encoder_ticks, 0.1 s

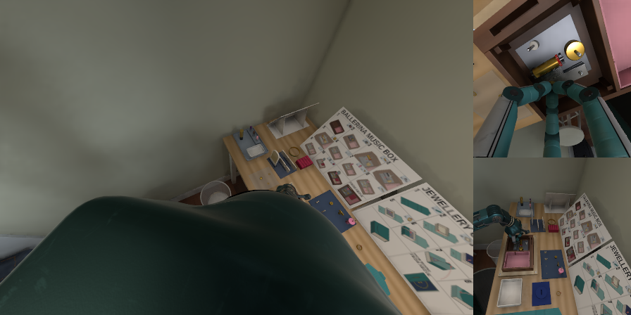R joints 19 -16 120 8 -65 168, 341 -73 828, 0 0 -100, -99 12 0, 3, tips 0 -10 152, 8 5 152, -9 5 152. Torso joints 730. Base. Camera 86 30 1607, 43 22 -88, 45 -89 0
2261,1868,3416,2143,1304,3956,3,0,-10,152,8,5,152,-9,5,152,730,0,0,2048

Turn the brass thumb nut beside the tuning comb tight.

2256,1867,3407,2135,1318,3965,4,0,-10,153,9,5,153,-8,5,153,730,0,0,2048
